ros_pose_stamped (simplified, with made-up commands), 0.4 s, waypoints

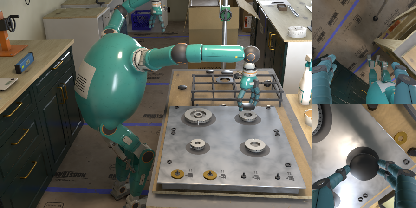R 248 -774 122, -1 1 -100, 100 9 -1, 62, tips 0 -40 146, 12 39 147, -12 39 147. L 446 241 231, 0 1 -100, 0 -100 -1, 126, tips 0 75 145, 12 -74 147, -12 -74 147. Base. Camera -833 -1760 868, 47 76 -45, 84 -55 -5
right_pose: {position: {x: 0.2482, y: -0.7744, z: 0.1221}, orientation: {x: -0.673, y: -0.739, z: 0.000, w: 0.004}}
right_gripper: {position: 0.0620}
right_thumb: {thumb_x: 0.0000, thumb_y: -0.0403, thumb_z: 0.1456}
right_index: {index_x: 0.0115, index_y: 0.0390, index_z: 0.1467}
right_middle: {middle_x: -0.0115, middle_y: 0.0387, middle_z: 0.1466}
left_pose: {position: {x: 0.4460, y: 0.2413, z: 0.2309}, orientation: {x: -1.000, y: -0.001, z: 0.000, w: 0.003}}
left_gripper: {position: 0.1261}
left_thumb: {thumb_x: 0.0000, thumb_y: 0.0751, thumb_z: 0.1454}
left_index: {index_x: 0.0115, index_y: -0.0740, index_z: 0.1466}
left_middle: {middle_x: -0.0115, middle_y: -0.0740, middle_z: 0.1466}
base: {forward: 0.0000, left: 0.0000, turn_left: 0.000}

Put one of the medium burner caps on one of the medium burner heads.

right_pose: {position: {x: 0.2454, y: -0.7872, z: 0.1221}, orientation: {x: -0.672, y: -0.740, z: 0.003, w: 0.002}}
right_gripper: {position: 0.0471}
right_thumb: {thumb_x: 0.0000, thumb_y: -0.0242, thumb_z: 0.1433}
right_index: {index_x: 0.0115, index_y: 0.0254, index_z: 0.1452}
right_middle: {middle_x: -0.0115, middle_y: 0.0250, middle_z: 0.1452}
left_pose: {position: {x: 0.4461, y: 0.2418, z: 0.2308}, orientation: {x: -1.000, y: -0.001, z: 0.000, w: 0.003}}
base: {forward: -0.0001, left: -0.0001, turn_left: 0.000}
